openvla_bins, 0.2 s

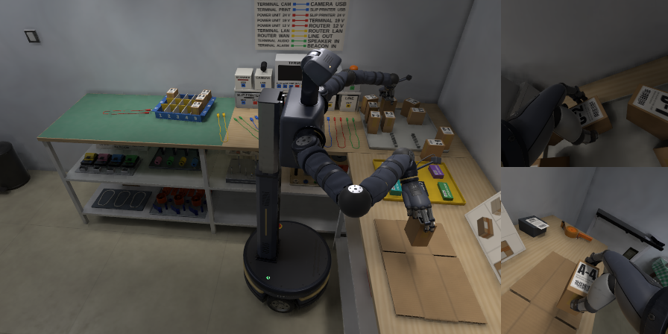R 589 181 1126, 28 85 45, -3 48 -88, 75, tips 15 3 124, 23 94 126, 6 92 125, -10 43 56, -22 41 51. L 880 -424 2083, 29 74 61, 4 62 -78, 63, tips 15 -8 125, 24 -86 126, 7 -86 125, -10 -40 66, -21 -39 59. Base. Camera 1091, -3 -78 -62

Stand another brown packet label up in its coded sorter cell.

128 128 128 128 128 128 161 128 128 128 128 128 128 128 128 128 128 128 128 128 128 128 128 131 130 128 128 128 167 128 128 128 128 128 128 128 128 128 128 128 128 128 128 128 128 128 128
